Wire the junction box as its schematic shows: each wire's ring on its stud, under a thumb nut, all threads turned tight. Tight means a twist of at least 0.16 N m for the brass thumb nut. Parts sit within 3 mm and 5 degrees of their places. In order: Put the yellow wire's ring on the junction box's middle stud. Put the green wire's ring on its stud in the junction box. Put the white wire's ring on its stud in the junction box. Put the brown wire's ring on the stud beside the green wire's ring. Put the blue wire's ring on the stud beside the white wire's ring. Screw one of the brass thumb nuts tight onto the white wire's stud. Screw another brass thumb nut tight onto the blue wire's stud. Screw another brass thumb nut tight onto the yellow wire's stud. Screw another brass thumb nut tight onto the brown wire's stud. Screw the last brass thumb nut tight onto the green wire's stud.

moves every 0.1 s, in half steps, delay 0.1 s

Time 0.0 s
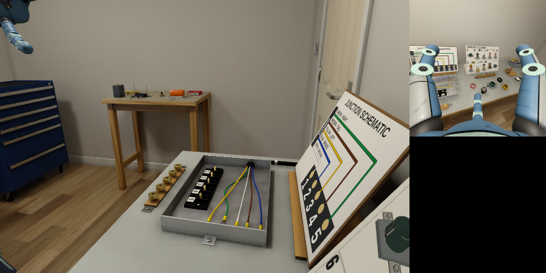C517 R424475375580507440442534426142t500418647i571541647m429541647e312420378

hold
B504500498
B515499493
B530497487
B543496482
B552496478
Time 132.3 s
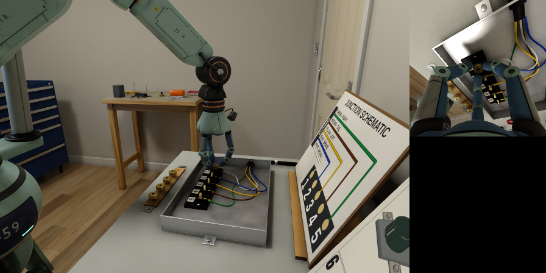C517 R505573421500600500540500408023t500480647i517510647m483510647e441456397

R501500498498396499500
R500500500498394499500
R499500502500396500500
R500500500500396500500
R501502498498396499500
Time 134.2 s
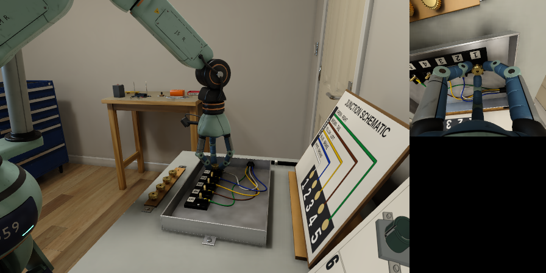C517 R505575420500600500584500555024t500480647i517510647m482510647e442457397

Rt500506500i495497500m501500500
Rt500504498i497498498m504498498
Rt500508496i491495495m510494495
Rt500511494i487493492m514491492
R499500502500522500500t500510495i489493493m513492493
R499500502500560500500i489493494m512493494
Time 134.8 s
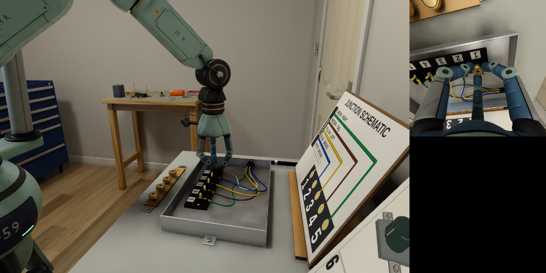C517 R505575420500600500584500555017t500484647i514508647m484509647e442457397

R499500502502588501500i488493494m513493494
R499500502502598501500t500511495i487492493m514492493
R500500500500600500500t500512494i485492491m516491491
R500500500500600500500i484491491
R499500502502598501500
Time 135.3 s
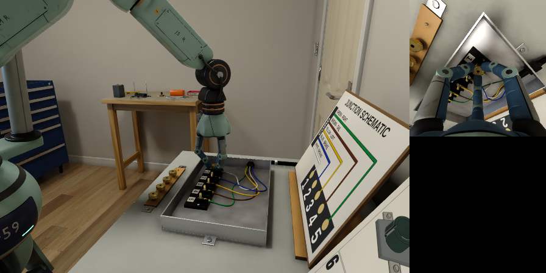C517 R505575420500600500598500482017t500485647i514508647m485509647e442457397

R500500500502598501500t500512494
R500500500500598500500
R500500500500598500500
R500500500500576500500
R498498499500538500500
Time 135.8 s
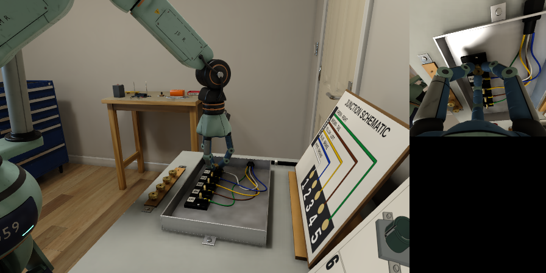C517 R505575421500600500554500416016t500485646i514508647m485509646e442457397

Rt500510495i486493492m513492493
Rt500508496i487494494m510493495
Rt500510496i486494493m511492494
R500500500t500505498i492497497m506496497
Rt500501500i499500500m501500500
Rt500498500i502501500m498501500
Rt500497500i503502500m497502500
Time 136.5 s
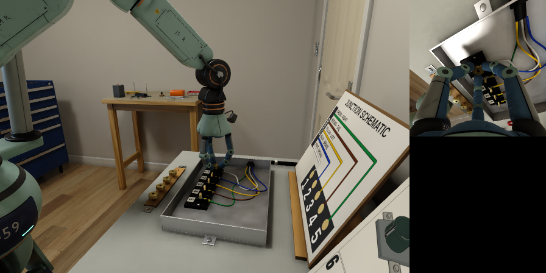C517 R505575421500600500531500405019t500484647i516508647m485510647e442457397

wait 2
Rt500499500m500499500
hold
R500496500
R500492500i499500499
R500486500500496500500
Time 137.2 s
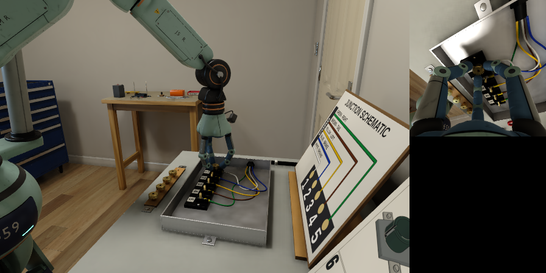C517 R505575420500600500531500405024t500481647i518510647m483510647e442457397

R503484499500488500500t500499500
R510486496499466497500
R522494489497436492500
R525498486495420491500
R522500487494424493500
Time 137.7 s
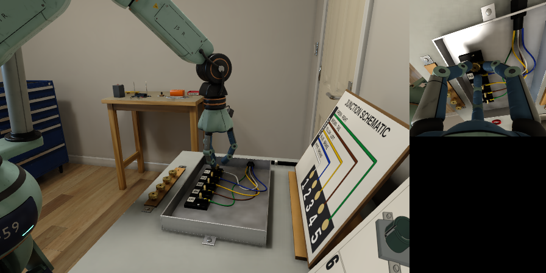C517 R507572419503600499554498416024t500480647i517510646m483510647e441456396

R520500489494432493500
R520500489491434494500
R522500489491430494500
R524504488490422494500
R522510489490434494500
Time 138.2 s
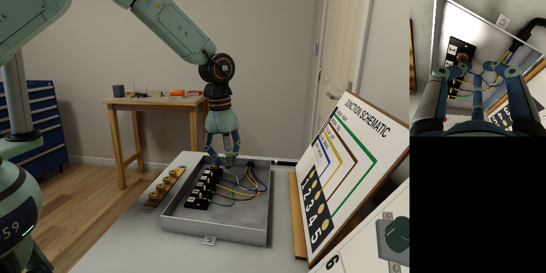C517 R513572416510600497595490469024t500480647i517510646m483510647e442457395

R511518494493462497500
R503524497496482498500
R502524501
R501518503
R501510503
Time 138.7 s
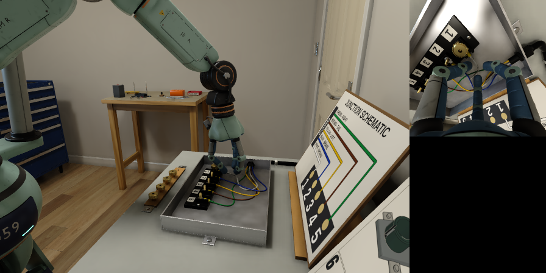C517 R517576415514599496599487504024t500480647i517510646m483510647e444460395

R502504505
R503500510
R502500512
R501500509
R500500504
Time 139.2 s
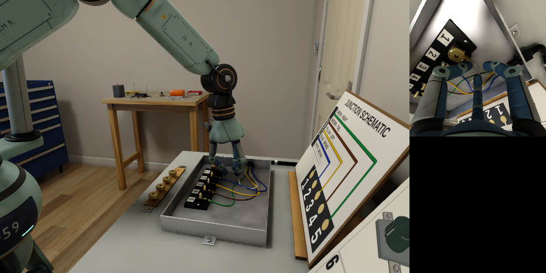C517 R517578416514599496599487504024t500480647i517510646m483510647e445461397

hold
R501498498t500500499
R500492496
R499484493
R498476495
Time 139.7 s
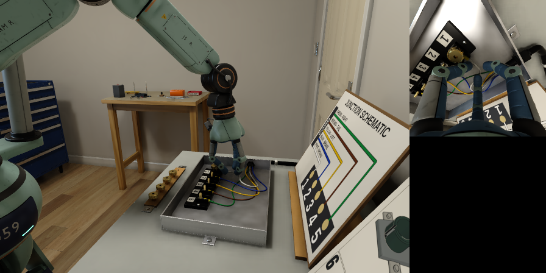C517 R517577417514599496599486504024t500480646i517510646m483510647e444461397

R498478495t500500501
hold
R500498500
hold
hold
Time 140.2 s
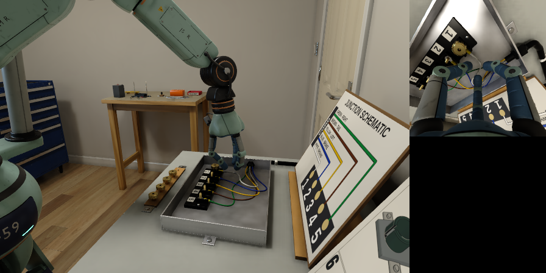C517 R517573416514599496599486503024t500480647i517510646m483510647e443458396

R497496501502502501500
R495492502501504503500
R480492507501506507500
R464494515504508512500
R455498521507510516500
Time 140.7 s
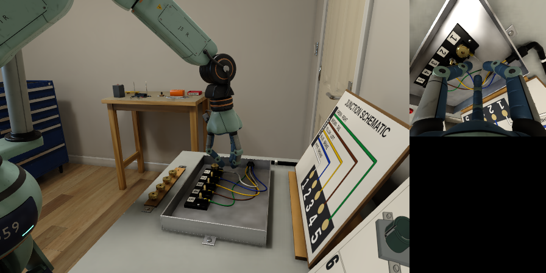C517 R514572417510599497599490500024t500480647i517510646m483510647e442457396

R455500521507510516500
R469502513504508510500
R483506506501504507500
R493512501
R499514502
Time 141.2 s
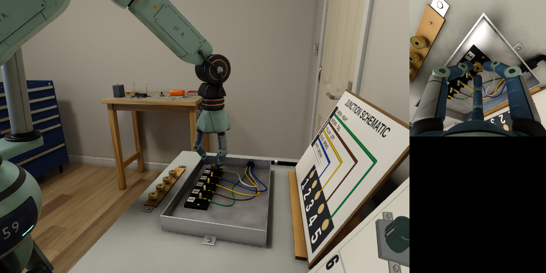C517 R505573420500600500600500493024t500480647i517510646m483510647e441456397

R502512501
R500508500t500506500i496498500m504497500
R500506496
R500502496500506500500t500506500i496498500m500499500
R500502496500538500500t500503498i497498498m504498498
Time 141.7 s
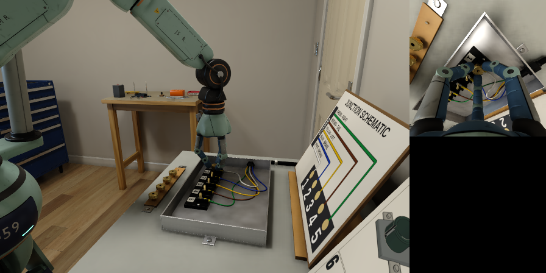C517 R505575420500600500600500493019t500484647i516509647m485509647e442457397

R499502497500570500500t500509495i489494494m511493494
R499502497500584500500t500514492i481491489m518489490
R498500499500590500500t500515492i478491488m518488489
R498500499502590501500
R498500499502588501500i477492488
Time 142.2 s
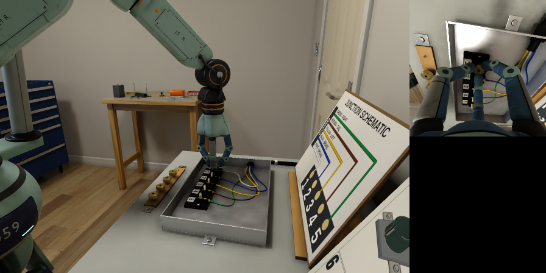C517 R505575420500600500573500432017t500486646i517507646m487510646e442457397

R498500499500588500500m516487490
R498500499500588500500i478493488m515487490
R497500501500588500500
R497500501500590500500
R498500499502590501500i476495488m513488491
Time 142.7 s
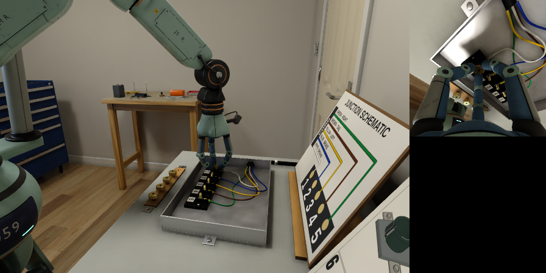C517 R505575421500600500501500400016t500486646i518506646m489508646e441457397

R500500500502590501500
R500500500499590502500
R498500499499582502500t501514493i474497488m511489492
R498500499500552500500
hold
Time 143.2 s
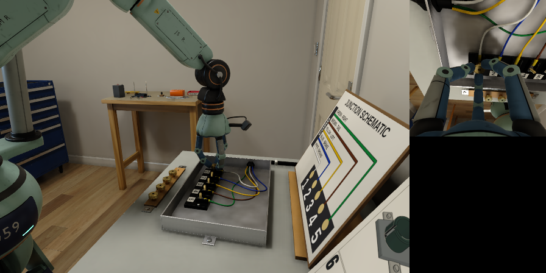C517 R505575421500600500431500428016t500486646i519505646m490508645e442457397

Rt501514493i473499488m510488493
Rt501514493i472499487
Rt501511495i479496491m508492495
Rt500504498i492500497m503497498
Rt500499500i501500500m499501500
Rt500497500i502502500m497502500
Ri502503500
hold
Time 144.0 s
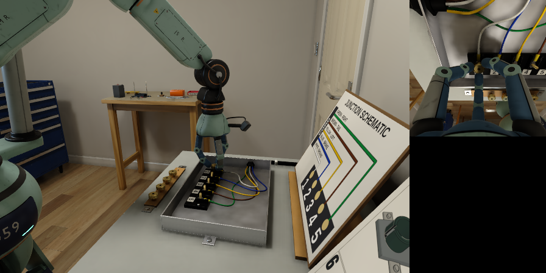C517 R504575421500600500428500431020t500483647i522505647m489509645e441457397

Rt500500499i500501500
Ri499499500m499500500
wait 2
R500492500t500494500i502504500m493503501
R500484500t500492500i502506500m492503501
R498476499500494500500i501506500
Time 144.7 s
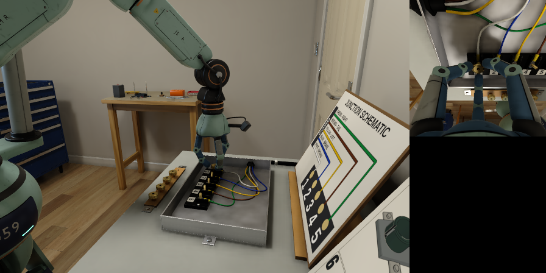C517 R504575421500600500428500431025t500480646i522506647m485511645e441457397

R496474500500484500500t500495501i503505500m493502501
R493480501500468500500t500488501i510508500m488506501
R489488500500450500500m489506500
R486494498500430500500
R481498499500416500500
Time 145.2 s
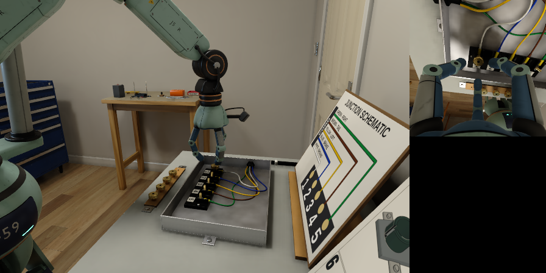C517 R503569421500600500446500416053t500465647i530517647m471517647e438453396

R478500500500406500500t500500499
R478500500498400499500
R479500498498402499500
R479500498500400500500
R477500497499400502500
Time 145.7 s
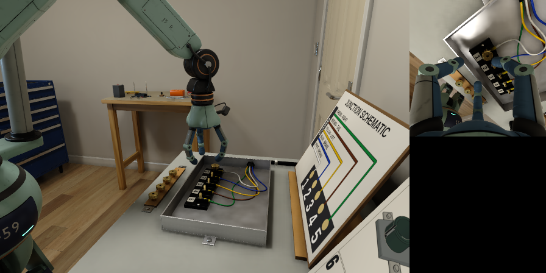C517 R498569421501600500529500404059t500463646i533519647m468519646e436450396

R479500498500400500500
R479500498500400500500
R479500498498398499500
R478500500498402499500
R478502500500402500500
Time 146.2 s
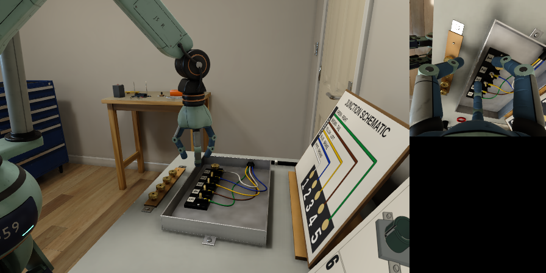C517 R492569420500600500595500468059t500463646i533519647m468519646e433446395

R479500498500398500500
R479500498498400499500
R478500500498400499500
R478500500499400502500
R477500499499402502500
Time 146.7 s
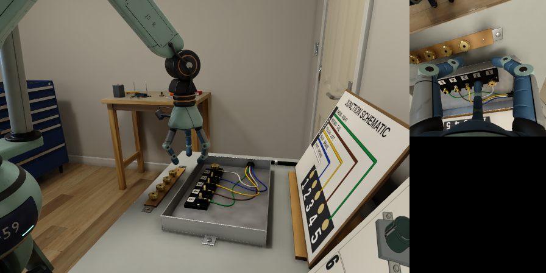C517 R486569420501600500582499557059t500463646i533519647m468519646e430444395

R479500498498400499500
R479500498498400499500
R479500498500400500500
R478500500500402500500
R479500498500404500500
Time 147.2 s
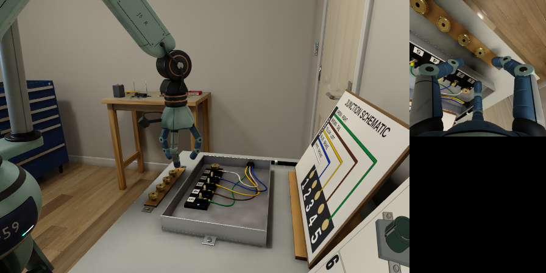C517 R481569419500600500513500599059t500463646i533519647m468519646e427441394

R481502499500416500500
R486504498498428499500t500505500i494497500m505497500
R489508500498448499500t500511500i490494500m510494500
R493510501500466500500t500506500i496498500m504497500
R496510500500482500500t500504499i494496498m506496498
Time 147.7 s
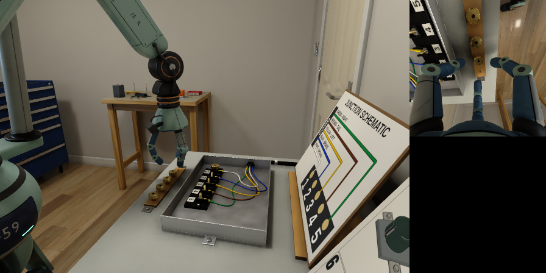C517 R475570419500600500437500577050t500467646i528516647m472517646e425440394

Rt500503500i496498500m503498500
R500502500t500505499i493496498m506497498
Rt500510497i488493495m512493496
Rt500501500i498499500m501499500
Rt500504499i494497498m505497498
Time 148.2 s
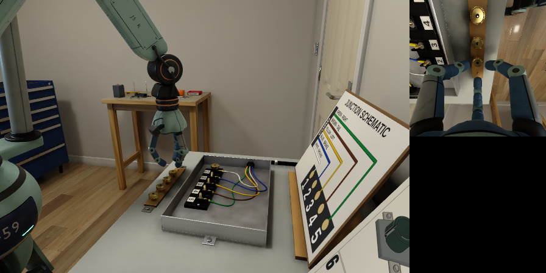C517 R475571419500600500431500572030t500476645i519511645m480511644e426440395

Rt500496502i506504503m495503503
Ri505503502
hold
hold
R500504500
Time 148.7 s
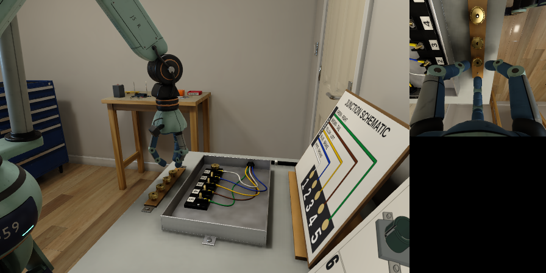C517 R475571419500600500431500572033t500475646i521512646m479512646e426440395

R499510497
R499516497
R500520500
R500524500
R500524500
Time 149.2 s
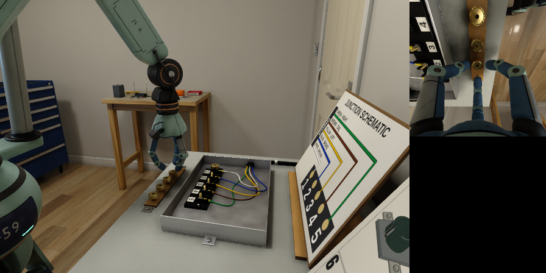C517 R475574419500600500431500572035t500474646i522513646m478512646e428442395

R500518500
R500510500
hold
hold
Rt500504500i496498500m504498500
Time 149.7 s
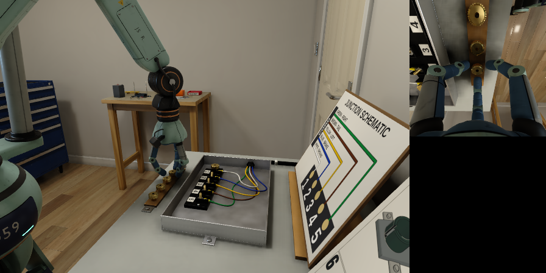C517 R475578419500600500431500572035t500474646i522513646m478512646e430444396

hold
Rt500504500i496498500m504498500
Rt500504500i496498500m504498500
Rt500504500i496498500m504498500
Rt500504500i496497500m504498500
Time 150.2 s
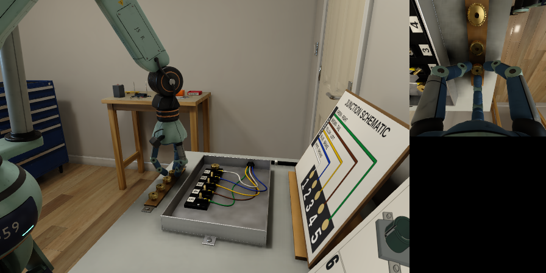C517 R475578419500600500431500572024t500480646i517510646m483510647e430444396

Rt500504500i496497500m504497500
Rt500499500i500499500m500499500
Rt500504498i494496497m506496497
Rt500509496i488493493m512493493
Rt500513493i484491490m516491490
Rt500513494i485492491m515492491
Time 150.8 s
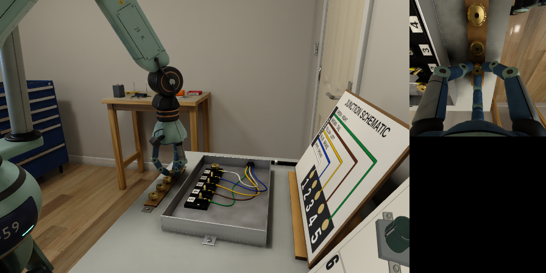C517 R475578419500600500431500572018t500482646i514508646m486508646e430444396

hold
Ri487491492
hold
hold
R500496500
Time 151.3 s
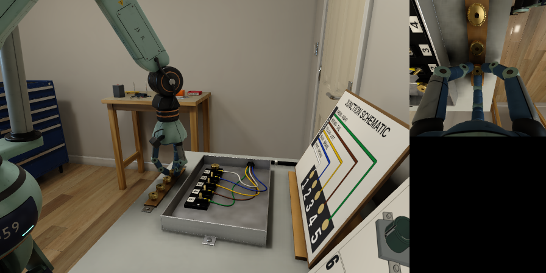C517 R475578419500600500431500572016t500483646i513509645m487508646e430444396

R500490500
R500480500
R503470499499496502500
R515462495499486502500
R532460491500472500500
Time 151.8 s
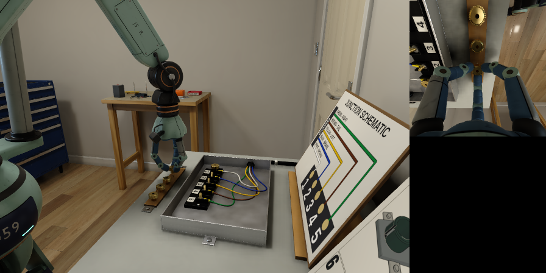C517 R475574419500600500430500571016t500483646i513509645m487508646e428442395

R558466485500450500500
R577472480500430500500i488490492m514491492
R590484476500420500500
R588494475500420500500
R572500482501434498500
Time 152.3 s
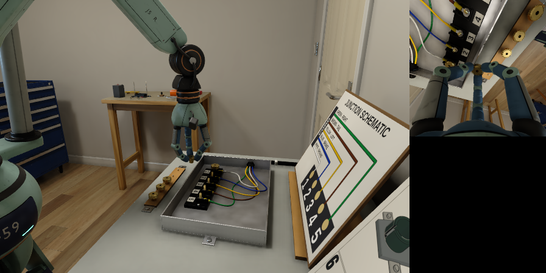C517 R491566414499600500404499529016t500483646i513508645m487508646e431444392

R550504488501454498500
R525502493499476497500
hold
R500500500
hold
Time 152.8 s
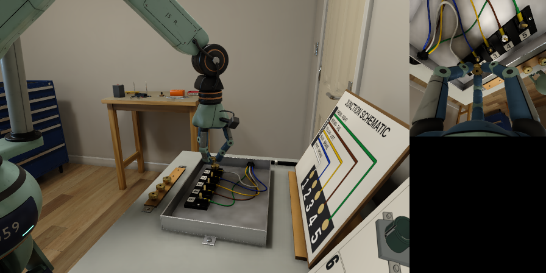C517 R503566411500600500400500493016t500483646i514508645m487508646e437450391

hold
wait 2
Rm513491492
hold
hold
R500504500
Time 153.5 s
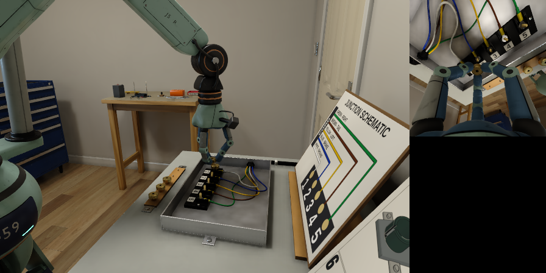C517 R503567411500600500400500493016t500482646i514508645m487507646e437450391

R500506500
R498512499
R498516499
R498518499
R500518500
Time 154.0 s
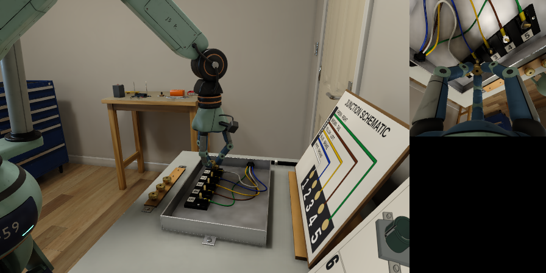C517 R502569411500600500400500493016t500482646i514508645m487507646e438451392

R500516500
R500512500
R500510500
R500510500
R500510500
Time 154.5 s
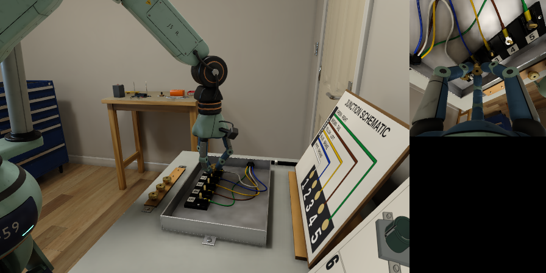C517 R502573411500600500400500493016t500482646i514508645m487507646e439453392

R500508500
R500506500
R500504500t500513494i488490493m513491493
hold
hold
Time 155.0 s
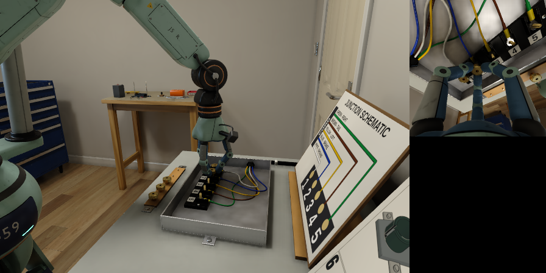C517 R502575411500600500400500493016t500483646i514508646m487507646e440454392

R500500500500546500500t500512494i489491493m512491493
R500500500500592500500t500511495i490491494m511492494
R500500500502608501500m510492494
R501500498502610501500i490492495
R499500497499610502500t500511495i491493495
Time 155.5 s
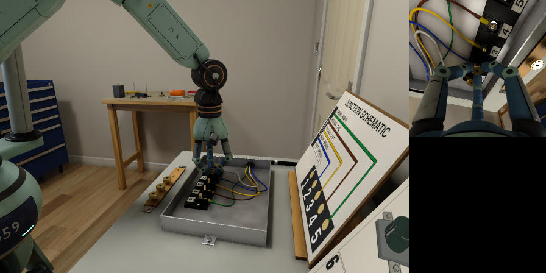C517 R502575412500600500411500545017t500482646i514507646m487507646e440454392

R499502497499610502500t500510495m509492494
R498502499500610500500
R498500499502612501500
R498500499502612501500
R496502498499612502500
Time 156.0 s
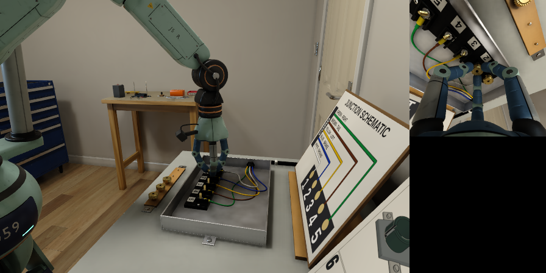C517 R503575411500600500503500600017t500483646i514508646m486507646e440454392

R496500498499612502500
R496500498502610501500
R496500498502612501500
R496500500500612500500
R496500500499612502500
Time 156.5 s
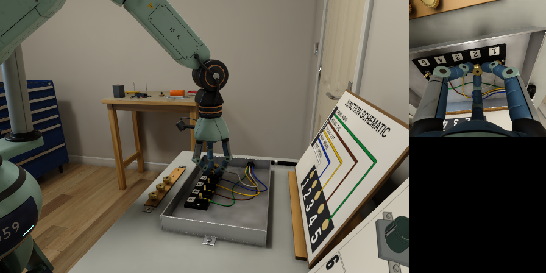C517 R503575411500600500588500547017t500483645i514508646m485508646e440454392

R496500500502610501500
R497500501502612501500
R497500501500610500500
R497500503499612502500
R497500503502612501500
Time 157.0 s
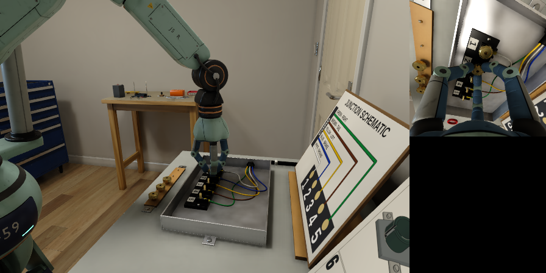C517 R503575411500600500586500449017t500483645i514508646m486508646e440454392

R497500501502612501500
R497500501500612500500t500508496m511493494
R498500504500612500500
R498500504500612500500
R499500502502610501500i489492494m509492495
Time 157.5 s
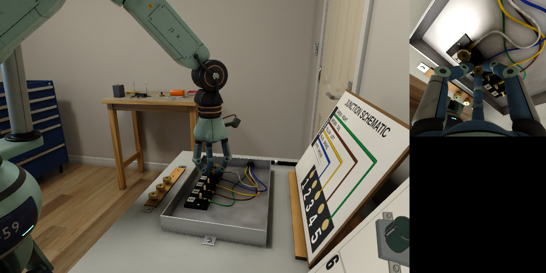C517 R502575411500600500499500400017t500483645i515508646m487509646e440454392

R499500502502612501500
R499500502500612500500
R502500501500604500500
R502500501500566500500
R500500500500524500500i488494494m508492495
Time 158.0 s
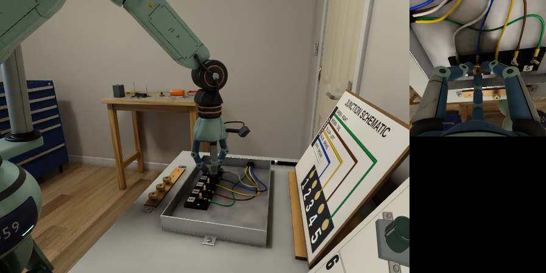C517 R502575411500600500417500444017t500483645i515507646m487508646e440454392

hold
hold
Rt500505498i494497497m504496498
Rt500501500i500499500m501500500
R500496500500476500500t500499500i501500500m500501500
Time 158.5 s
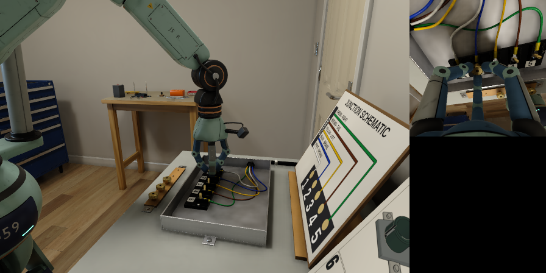C517 R502575411500600500415500448018t500482646i515508646m486508646e440454392

R502490501500432500500
R502488501500400500500
R500492500500390500500
R499498502500388500500t500501500
R500500500500386500500i501501500m498501500
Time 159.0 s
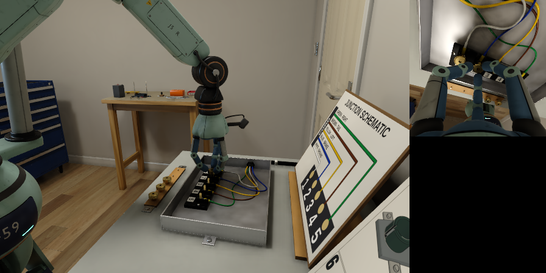C517 R502573411500600500472500404019t500482646i516508646m486509646e440453392

R500500500500388500500t500500501
R500502500500388500500
R500502500500390500500t500499500m498501500
R500500500500388500500t500499500
R500500500500390500500
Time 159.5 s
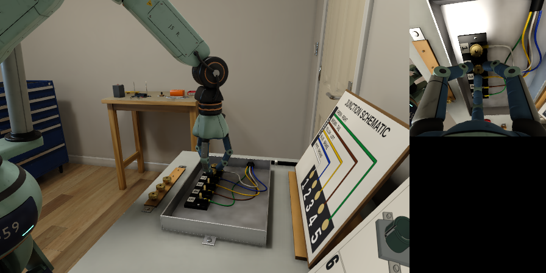C517 R502573411499600500569500428022t500482646i517509646m484510646e440453392

R500500500500388500500
R500500500500388500500
R500500500501390498500t500499500
R500500500501388498500
R500500500498390499500
